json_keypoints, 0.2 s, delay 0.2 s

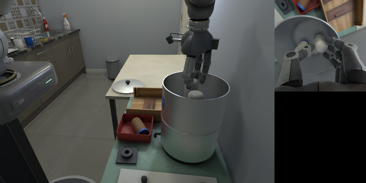R 652 205 280, 3 6 -100, 44 89 7, 41, tips 0 -30 176, 30 21 176, 0 34 178, -30 21 176. Base. Camera 537 -372 547, -13 86 -49, 99 13 -4
{"arm": {"points": [648.3, 197.6, 399.8, 637.9, 178.0, 278.0, 665.1, 232.7, 282.3], "thumb": [0.0, -30.0, 175.6], "index": [30.3, 21.3, 176.4], "middle": [0.0, 34.5, 178.3], "ring": [-30.3, 20.9, 176.3]}, "base": [0.0, 0.0, 0.000]}

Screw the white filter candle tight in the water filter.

{"arm": {"points": [643.2, 206.0, 398.7, 629.0, 201.9, 277.4, 673.2, 215.4, 280.6], "thumb": [0.0, -18.7, 172.5], "index": [30.3, 21.0, 176.5], "middle": [0.0, 22.1, 176.4], "ring": [-30.3, 20.4, 176.4]}}
